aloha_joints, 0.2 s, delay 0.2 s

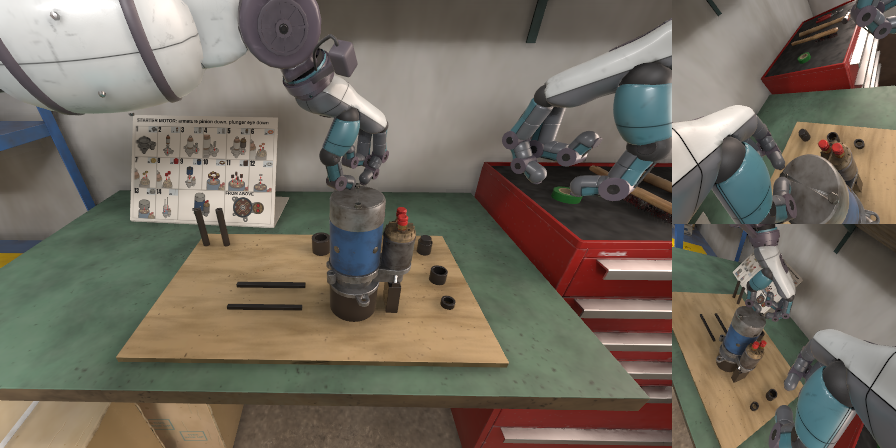R joints 2 109 61 127 106 -66 24, 568 -240 298, 0 0 -100, 85 53 0, 12, tips 24 36 134, 26 81 136, 9 54 93. L joints 146 38 -92 109 91 -63 32, 700 -19 240, -1 1 -100, -73 69 1, 4, tips 24 -41 133, 26 -76 135, 9 -55 87. Torso joints 323. Base. Camera 256 2 436, 86 2 -52, 2 -100 0
[2.540, 0.665, -1.606, 1.905, 1.596, -1.106, 0.556, 0.03, 0.024, -0.041, 0.133, 0.026, -0.076, 0.135, 0.009, -0.055, 0.087, 0.035, 1.910, 1.070, 2.214, 1.845, -1.160, 0.416, 0.10, 0.024, 0.036, 0.134, 0.026, 0.081, 0.136, 0.009, 0.054, 0.093, 0.323, 0.000, 0.000, 0.000]

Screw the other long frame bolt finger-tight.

[2.664, 0.565, -1.715, 1.974, 1.375, -1.372, 1.374, 0.03, 0.024, -0.041, 0.133, 0.026, -0.076, 0.135, 0.009, -0.055, 0.092, 0.034, 1.910, 1.069, 2.215, 1.843, -1.159, 0.417, 0.10, 0.024, 0.035, 0.133, 0.026, 0.081, 0.136, 0.009, 0.054, 0.093, 0.324, 0.000, 0.000, 0.000]
